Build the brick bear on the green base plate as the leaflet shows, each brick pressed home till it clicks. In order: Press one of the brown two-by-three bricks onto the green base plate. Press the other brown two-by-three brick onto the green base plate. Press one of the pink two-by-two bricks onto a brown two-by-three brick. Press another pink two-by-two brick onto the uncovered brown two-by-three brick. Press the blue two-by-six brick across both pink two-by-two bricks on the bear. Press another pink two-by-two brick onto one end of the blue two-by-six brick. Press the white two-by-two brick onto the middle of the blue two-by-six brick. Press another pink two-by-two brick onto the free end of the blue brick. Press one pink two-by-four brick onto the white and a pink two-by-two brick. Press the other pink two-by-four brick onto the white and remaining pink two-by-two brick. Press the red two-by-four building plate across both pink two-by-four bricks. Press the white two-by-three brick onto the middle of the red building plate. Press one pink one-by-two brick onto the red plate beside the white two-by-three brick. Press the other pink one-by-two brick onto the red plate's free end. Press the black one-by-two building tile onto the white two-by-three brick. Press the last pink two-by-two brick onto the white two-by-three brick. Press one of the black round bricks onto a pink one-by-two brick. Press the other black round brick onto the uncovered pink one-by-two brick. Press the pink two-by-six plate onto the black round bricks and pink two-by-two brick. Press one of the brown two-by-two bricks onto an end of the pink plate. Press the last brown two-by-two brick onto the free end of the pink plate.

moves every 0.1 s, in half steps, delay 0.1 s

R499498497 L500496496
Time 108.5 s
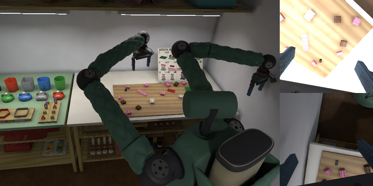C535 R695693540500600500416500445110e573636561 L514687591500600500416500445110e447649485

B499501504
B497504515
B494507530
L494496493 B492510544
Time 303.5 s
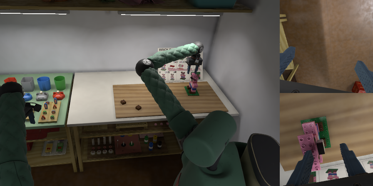C535 R614716631500600501401500484050e521664552 L383687430500600499482499402110e440653318

R410512446498484499500
R411514447498484499500
R410518446500482500500
R414518446499484502500
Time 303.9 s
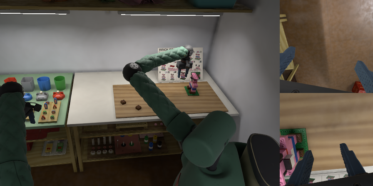C535 R592719618501600501405501470050e499665535 L383687430500600499482499402110e440653318

R412520445499484502500
R410522446500484500500e426514423
R410526446500484500500e429514420
R413526448498484499500
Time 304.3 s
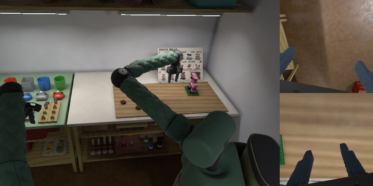C535 R575724608500600501408501460050e487666523 L383687430500600499482499402110e440653318

R413526448497484501500
R413528448499484502500
R414528446500484500500
R413528448500484500500
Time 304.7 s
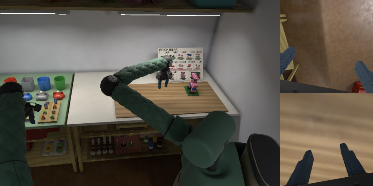C535 R556731597500600500414500450050e474669506 L383687430500600499482499402110e440653318

R413530448500484500500
R415534449499484502500
R415536449499484502500
R417536449500484500500e464528412
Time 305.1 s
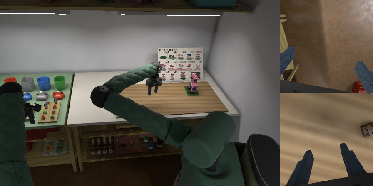C535 R537739586500600500420500440050e464674488 L383687430500600499482499402110e440653318

R416538451500484500500
R424540454499484502500
R438540462499486502500
R452536470500490500500
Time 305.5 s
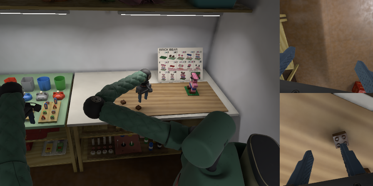C535 R519748576500600500428500431050e458678470 L383687430500600499482500402110e440653318

R473528481500494500500
R487520490
R499510497
hold
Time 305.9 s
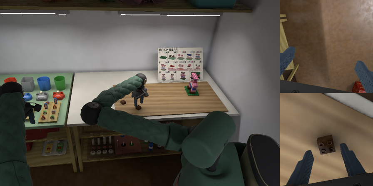C535 R514754573500600500431500428050e456683464 L383687430500600499482499402110e440653318

hold
hold
R500512500500498500500
R498528499
R498532499
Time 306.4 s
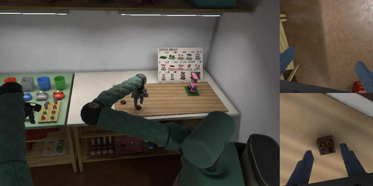C535 R514755573500600500431500428050e455684464 L383687430500600499482500402110e440653318

R501524498
R503512499
hold
R501496498
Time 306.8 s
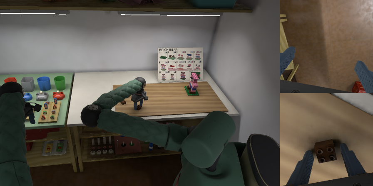C535 R514762573500600500431500427050e455687464 L383687430500600499482499402110e440653318

R501496498500500500460
R501496498500500500460
R501496498500500500460
R501496498500500500460
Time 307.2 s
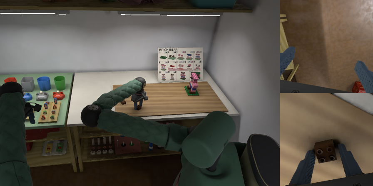C535 R513762573500600500431500427033e455687464 L383687430500600499482499402110e440653318

R503496499502500501490
R503496497502500501490
R501496496500500500490
hold
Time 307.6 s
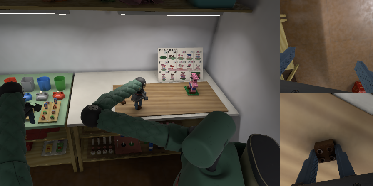C535 R514761573500600500431500427031e455687464 L383687430500600499482499402110e440653318

hold
hold
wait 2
R503480499
R507460503e503480499
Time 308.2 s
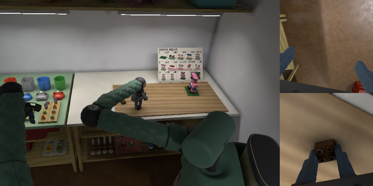C535 R514761573500600500431500427031e455687464 L383687430500600499482499402110e440653318

R528442511500506500500
R551432523500512500500
R573434534500516500500
R583440540500516500500
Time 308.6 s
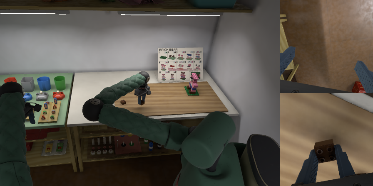C535 R521749577500600500427500431031e457681469 L383687430500600500482500402110e440653318

R591446543500516500500
R594448544500518500500
R594452544500518500500
R594456544500518500500
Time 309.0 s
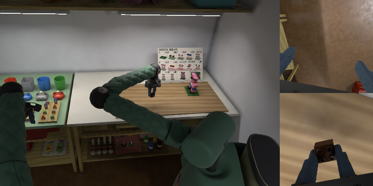C535 R540739586500600500419500441031e463674486 L383687430500600499482499402110e440653318

R596460545502516501500e540484578
R596462545503516499500e544486578
R598462546501518498500
R598464546500518500500
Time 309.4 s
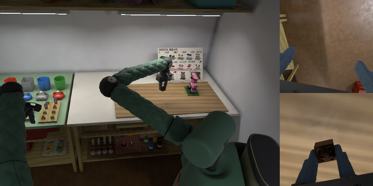C535 R560731597500600500412500452031e473669505 L383687430500600499482500402110e440653318

R598466546502516501500
R596466545502516501500
R598468546500518500500
R600470547500518500500
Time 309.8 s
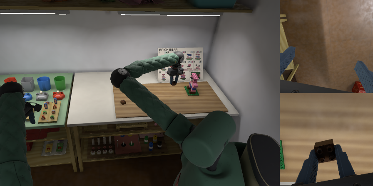C535 R581724607499600500407499464031e487666523 L383687430500600499482499402110e440653318

R600472547501518498500
R600472547501518498500
R600474547502516501500
R600478547502516501500e579498560
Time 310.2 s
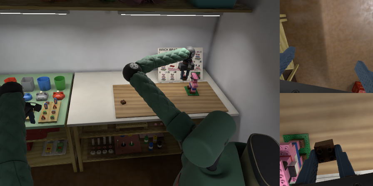C535 R602719618500600499403500476031e503665539 L383687430500600499482499402110e440653318

R600482547502516501500
R595488543501516498500
R575500534501514498500
R555512524502510501500
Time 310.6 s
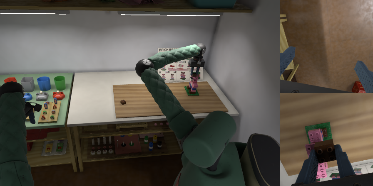C535 R622716628500600499401500488031e521665552 L384686430500600499482500402110e440653318

R528516511502504501500
R512518503
R501510498
hold
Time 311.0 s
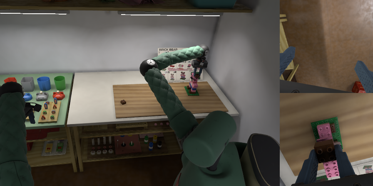C535 R628721631500600500400500491031e528667557 L383687430500600499482500402110e440654318

hold
hold
R503500499501502498500
R502500501
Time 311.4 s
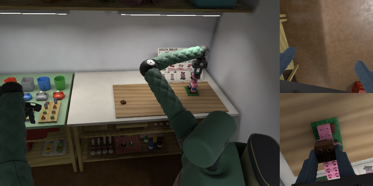C535 R628721631500600500400500491031e528667557 L383687430500600499482499402110e440653318

R500500500
R501502498
R503504497
R503504497
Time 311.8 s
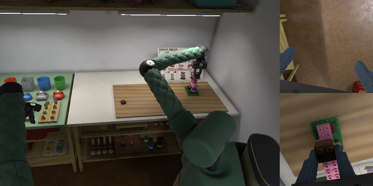C535 R627722631501600500400501492031e527668557 L383687430500600499482499402110e440654318

hold
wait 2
R501506498
R501510496
R501514496
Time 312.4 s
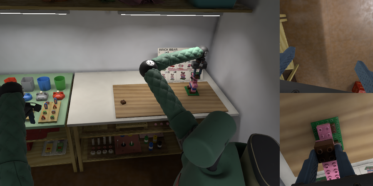C535 R627723631501600500400501492031e527668557 L383687430500600499482500402110e440653318

R501514496
hold
hold
hold
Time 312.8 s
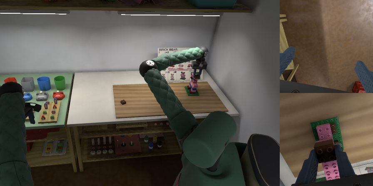C535 R627723631501600501400501492031e527669557 L383687430500600500482500402110e440653318

R503506499
R503500499498500499514
R503498499
hold
hold
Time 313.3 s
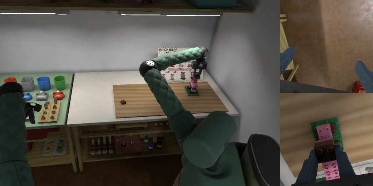C535 R628723631501600500400501492039e528669557 L383687430500600499482499402110e440654318

R501490496
R501478496
R501464496500500500505
R500452496
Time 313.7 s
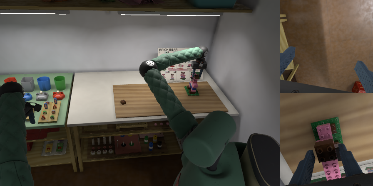C535 R628722631501600500400501492045e527668557 L383687430500600499482499402110e440653318

R491448494e491482490
R470460488500496500500
R444476479502494501500
R418490473500492500500
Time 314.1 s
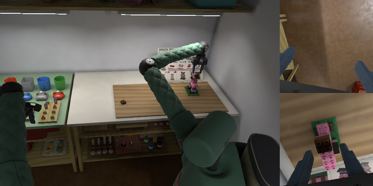C535 R625713630501600500400501491050e526664555 L384686430500600499482499402110e440653318

R403500467500490500500
R399508466500490500500
R399510466499490502500
R403512467499490502500
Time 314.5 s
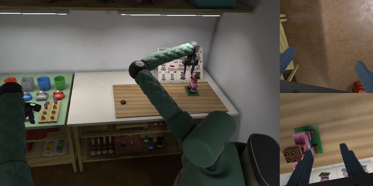C535 R605713624501600501401501484050e509665544 L383687430500600499482499402110e440653318

R399514466500488500500e421512434
R399516466500488500500
R399514466499490502500
R398518465499490502500
